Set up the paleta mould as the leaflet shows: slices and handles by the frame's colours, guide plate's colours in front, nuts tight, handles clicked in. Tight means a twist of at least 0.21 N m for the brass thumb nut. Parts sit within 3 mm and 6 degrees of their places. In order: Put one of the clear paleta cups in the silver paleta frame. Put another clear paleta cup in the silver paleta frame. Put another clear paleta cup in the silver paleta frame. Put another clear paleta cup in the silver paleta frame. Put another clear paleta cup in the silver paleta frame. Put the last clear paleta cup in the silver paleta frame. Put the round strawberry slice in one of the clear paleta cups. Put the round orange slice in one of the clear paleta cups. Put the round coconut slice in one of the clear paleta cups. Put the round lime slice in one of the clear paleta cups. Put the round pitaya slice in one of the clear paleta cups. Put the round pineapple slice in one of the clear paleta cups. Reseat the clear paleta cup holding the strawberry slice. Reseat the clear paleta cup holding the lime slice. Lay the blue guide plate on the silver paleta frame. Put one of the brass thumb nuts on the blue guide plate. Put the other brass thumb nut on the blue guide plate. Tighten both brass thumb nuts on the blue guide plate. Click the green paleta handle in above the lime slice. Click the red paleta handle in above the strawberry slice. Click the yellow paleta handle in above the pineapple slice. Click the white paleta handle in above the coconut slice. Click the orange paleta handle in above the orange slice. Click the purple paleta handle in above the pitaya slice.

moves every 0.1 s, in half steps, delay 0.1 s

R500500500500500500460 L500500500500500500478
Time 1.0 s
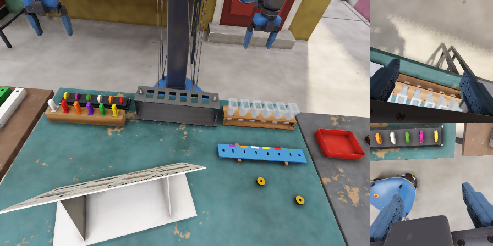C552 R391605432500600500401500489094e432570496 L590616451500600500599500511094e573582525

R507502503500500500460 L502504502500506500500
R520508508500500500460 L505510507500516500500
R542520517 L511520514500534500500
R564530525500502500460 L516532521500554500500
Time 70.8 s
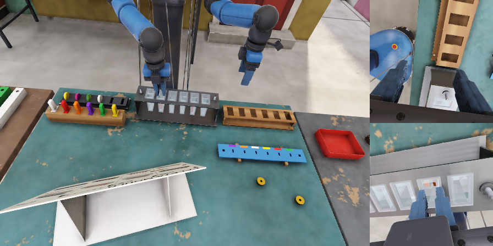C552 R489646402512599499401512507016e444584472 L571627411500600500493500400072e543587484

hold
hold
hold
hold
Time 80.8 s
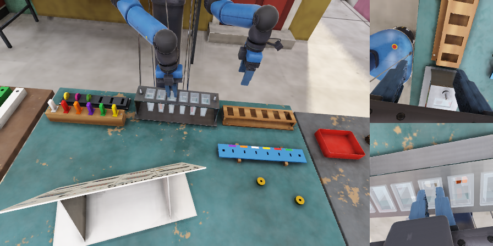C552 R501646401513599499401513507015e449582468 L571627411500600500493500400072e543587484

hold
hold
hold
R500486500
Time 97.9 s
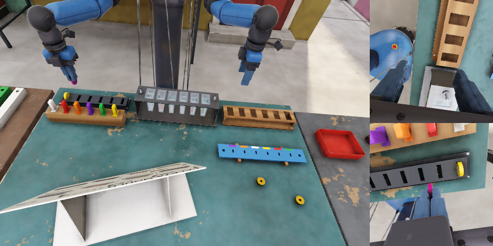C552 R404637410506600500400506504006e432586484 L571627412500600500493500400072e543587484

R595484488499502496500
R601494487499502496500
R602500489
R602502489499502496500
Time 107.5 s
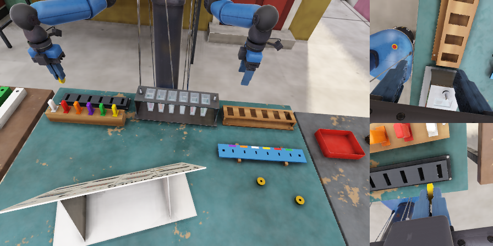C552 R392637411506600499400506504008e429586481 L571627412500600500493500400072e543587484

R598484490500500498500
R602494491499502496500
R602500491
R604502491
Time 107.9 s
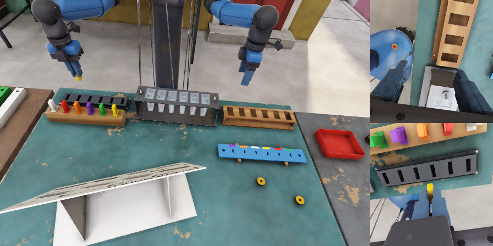C552 R411634409507600499400507505008e432586485 L571627411500600500493500400072e543587484

R604500489501500496500
R604500489
R604500491
R604500491
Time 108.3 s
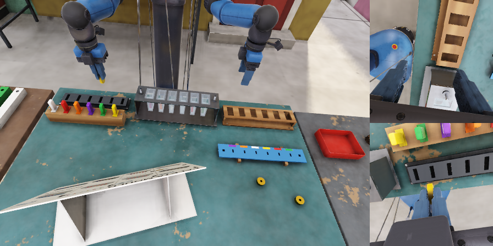C552 R434634407508600500400508505008e434586486 L571627412500600500493500400072e543587484

R604500489
R604500489499502496500
R602500489
R604500489
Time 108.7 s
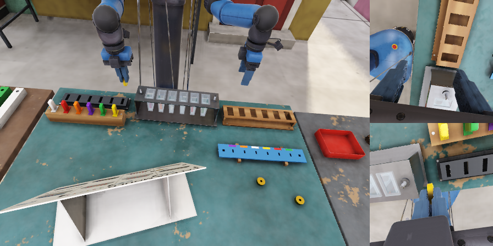C552 R459634405509600499401509506008e436586482 L571627412500600500493500400072e543587484

R604500489
R604500491499500496500
R604500491
R604500489
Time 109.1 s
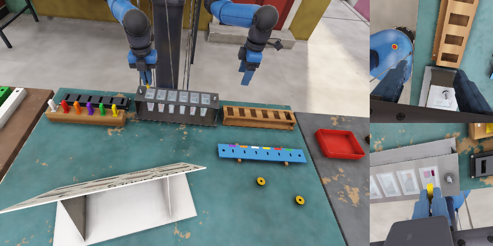C552 R482634403510599499401510506008e443585474 L571627411500600500493500400072e543587484

R604500489
R600500490499502496500
R590500491
R566498494
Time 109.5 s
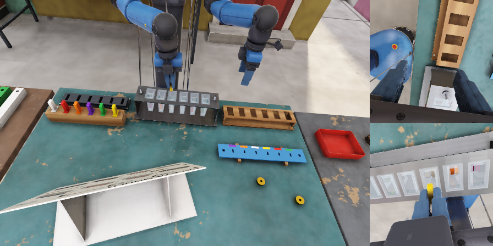C552 R501634401511599499401511507008e450582468 L571627411500600500493500400072e543587484

R542498496
R520500498
hold
hold
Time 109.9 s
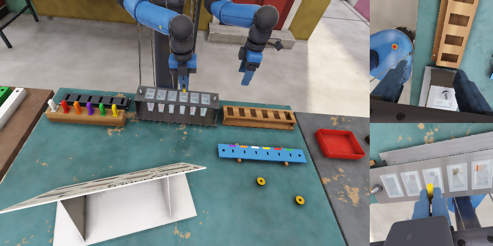C552 R512634400512599499401512507008e455580464 L571627411500600500493500400072e543587484

hold
hold
R500512500
R500526500502500500500
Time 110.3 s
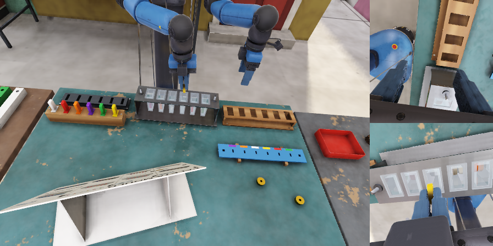C552 R512634400512599499401512507008e455580464 L571627412500600500493500400072e543587484

R500536500
R500540498
R500536498
R500528500498500500508
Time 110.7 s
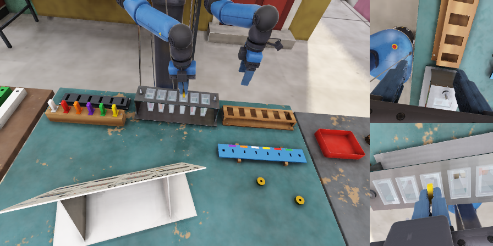C552 R512643400512599500401512507008e456580463 L571627411500600500493500400072e543587484

R500516500
hold
hold
hold
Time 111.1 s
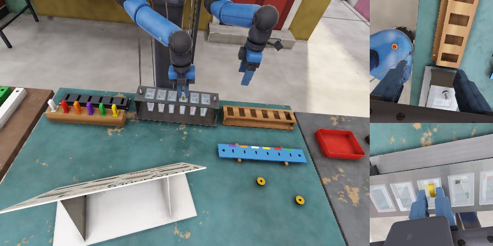C552 R512646400512599499401512507016e456580463 L571627412500600500493500400072e543587484

hold
hold
hold
hold
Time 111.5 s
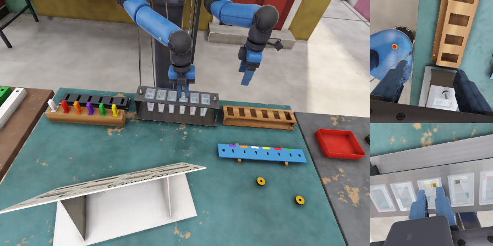C552 R512646400512599499401512507016e456580463 L571627411500600500493500400072e543587484

R498486502
R494470503
R478468504
R459472508
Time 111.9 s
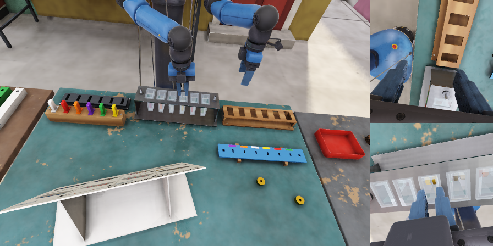C552 R510641401512599499401512507016e454581465 L571627411500600500493500400072e543587484

R433478512502500502500
R412486516501500504500 L496500501
R402490518501500504500 L485502497
R398490519501500504500 L470506491
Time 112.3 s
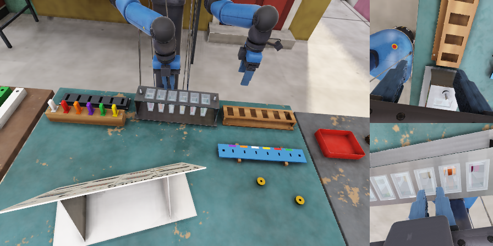C552 R492637404510599499401510507016e445584473 L570627411500600500493500400072e543587484

R395490517 L444514482
R395492517501500504500 L420520474
R395492517501500506500 L409522470
R395490517 L405522469
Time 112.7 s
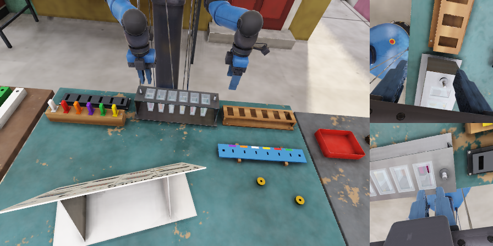C552 R469635408508600500401508507016e437586482 L554631406501600500493500400072e542587484

R396490519501500504500 L403524469
R395490517501500506500 L403528471
R395490517 L407534483
R395490517499500504500 L417538491
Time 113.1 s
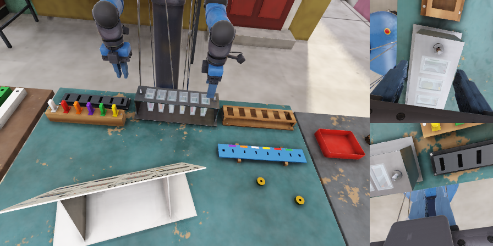C552 R445632411506600500400506507016e434587490 L533638400501600500493500400072e541586479

R396490519499500506500 L438532497
R395490517 L463522499
R393490518501500504500 L484512501
R395490517501500506500 L496502501
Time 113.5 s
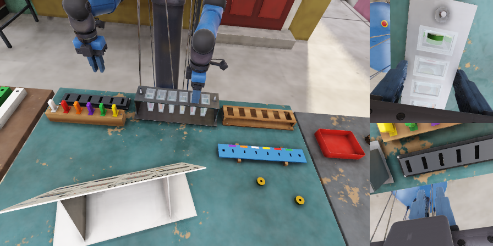C552 R422630416504600500400504507016e435586493 L523643400501600500493500400072e540586478

R399490517501500506500
R407492515501500506500
R431494511
R454496506 L500500500
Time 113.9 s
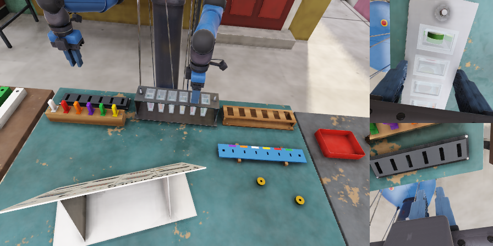C552 R403628419501600500400501507016e434587490 L523643400500600500493500400072e540586478

R478498502
hold
R500498500
hold
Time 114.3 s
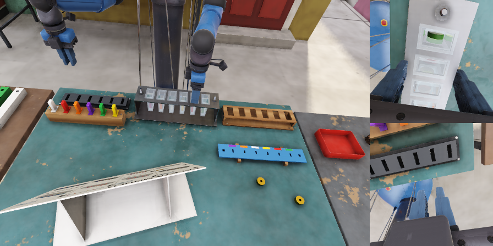C552 R400628419500600500400500507016e434587489 L523643400500600500493500400072e540586478

hold
hold
L500508500
L500514500
R500500500 L500516502
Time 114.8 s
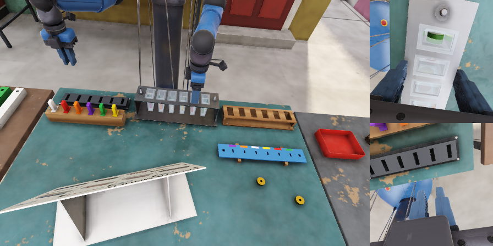C552 R400628419500600500400500507016e434587489 L523645400500600500493500400072e540586478

L502516502
L502510502
L500502500
hold
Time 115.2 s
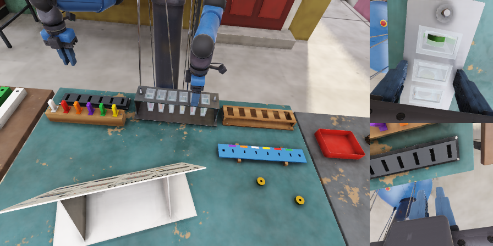C552 R400628419500600500400500507016e434587489 L524647400500600500493500400072e540586478

L500500500500500502479
R500500500
hold
hold
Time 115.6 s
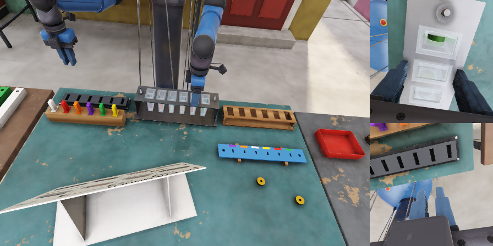C552 R400628419500600500400500507016e434587489 L524647400500600500493500400057e540586478

hold
hold
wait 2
L500486500
L500474500
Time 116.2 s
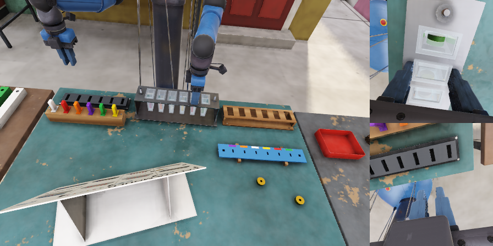C552 R400628419500600500400500507016e434587489 L524646400500600500493500400055e540586478

L500468500500500502500
L502468502501500506500
L506476501500500512500
L508484499502500520500
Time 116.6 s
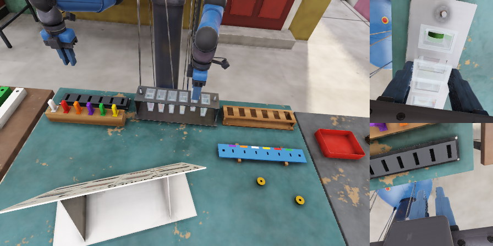C552 R400628419500600500400500507016e434587489 L524640400494600500493500400055e541586478

L510488498503500526500
L510488500503500526500
L508492501502500520500
L504494499500500512500
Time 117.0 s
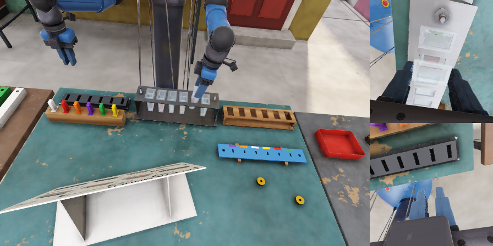C552 R400628419500600500400500507016e434587489 L526638400478597502493500400055e542586478

L502496500
hold
L498502500499500496500
L496504501500500490500
